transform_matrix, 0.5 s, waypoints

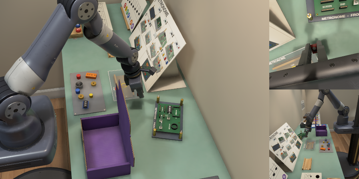R 538 188 63, 28 -4 -96, -16 -99 -1, 17. Base. Camera 290 -728 1054, 16 68 -71, 98 -21 3
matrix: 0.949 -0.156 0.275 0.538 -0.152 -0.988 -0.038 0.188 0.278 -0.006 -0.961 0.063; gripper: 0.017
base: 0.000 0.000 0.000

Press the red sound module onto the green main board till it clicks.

matrix: 0.915 -0.300 0.269 0.597 -0.288 -0.954 -0.084 0.090 0.281 -0.001 -0.960 0.056; gripper: 0.000
